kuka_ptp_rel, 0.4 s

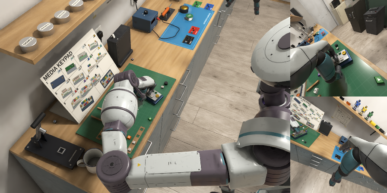R joints 102 132 -47 130 112 -70 12, 324 -561 405, 0 0 -100, 100 -9 0, 119, tips 21 -14 152, 30 130 154, 6 130 155. L joints 103 29 -87 99 103 -55 -43, 630 -112 42, -1 -7 -100, 23 97 -7, 9, tips 24 -37 133, 27 -77 131, 8 -54 93. Torso joints 439. Camera 262 696 1097, 27 -58 -77, -90 -43 1

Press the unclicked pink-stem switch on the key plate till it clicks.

R: PTP_REL {A1 -0.05, A2 -0.06, A3 0.00, A4 -0.05, A5 -0.03, A6 0.01, A7 0.01}
L: PTP_REL {A1 0.00, A2 -0.01, A3 0.05, A4 -0.14, A5 0.09, A6 -0.09, A7 -0.13}
L: GRIP(11.6)
L: SET_index({index_x -0.9, index_y -2.1, index_z 2.5})
